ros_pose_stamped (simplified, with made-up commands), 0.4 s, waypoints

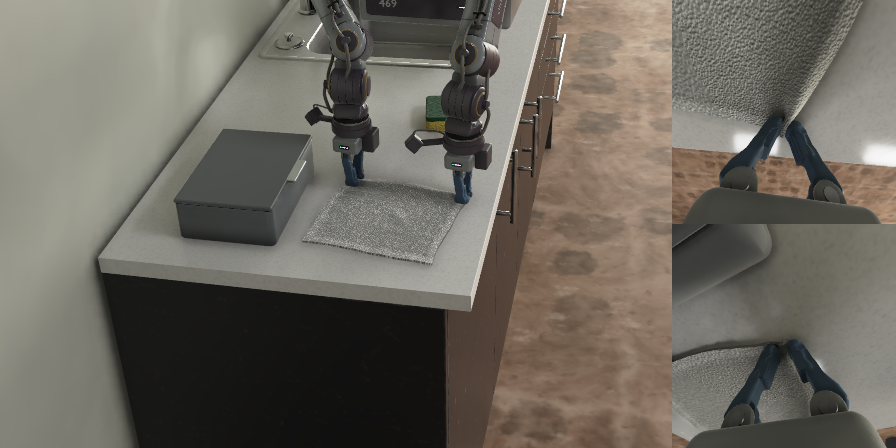R 413 -66 16, 0 0 -100, -100 9 0, 9. L 432 135 15, 1 0 -100, -100 9 -1, 5. Base. Camera 2042 477 1032, -79 -28 -54, -30 95 -6
right_pose: {position: {x: 0.4133, y: -0.0658, z: 0.0160}, orientation: {x: -0.675, y: 0.738, z: -0.001, w: 0.001}}
right_gripper: {position: 0.0094}
left_pose: {position: {x: 0.4322, y: 0.1349, z: 0.0153}, orientation: {x: -0.674, y: 0.739, z: -0.004, w: 0.002}}
left_gripper: {position: 0.0050}
base: {forward: 0.0000, left: 0.0000, turn_left: 0.000}

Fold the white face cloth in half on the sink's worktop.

right_pose: {position: {x: 0.4148, y: -0.0666, z: 0.0130}, orientation: {x: -0.675, y: 0.738, z: -0.001, w: 0.000}}
right_gripper: {position: 0.0041}
left_pose: {position: {x: 0.4335, y: 0.1349, z: 0.0129}, orientation: {x: -0.674, y: 0.739, z: -0.001, w: -0.002}}
left_gripper: {position: 0.0006}
base: {forward: -0.0001, left: 0.0000, turn_left: 0.000}
